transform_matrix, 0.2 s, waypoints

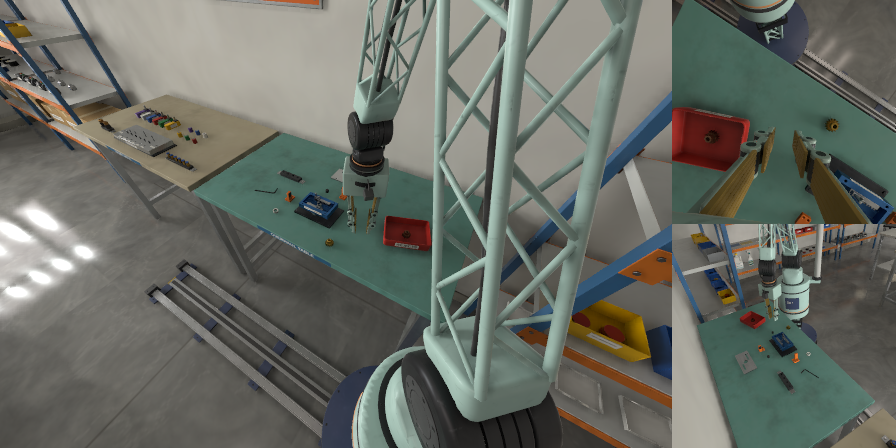R 528 -88 83, 0 -2 -100, 46 89 -2, 35. Base. Head -21 48. Camera 54 182 686, 63 -24 -74, -35 -94 0
matrix: -0.888 0.460 -0.003 0.528 0.460 0.888 -0.024 -0.088 -0.008 -0.023 -1.000 0.083; gripper: 0.035
base: 0.000 0.000 0.000
head: -0.359 0.834

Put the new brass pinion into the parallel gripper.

matrix: -0.889 0.459 0.000 0.541 0.459 0.889 -0.001 -0.037 0.000 -0.001 -1.000 0.084
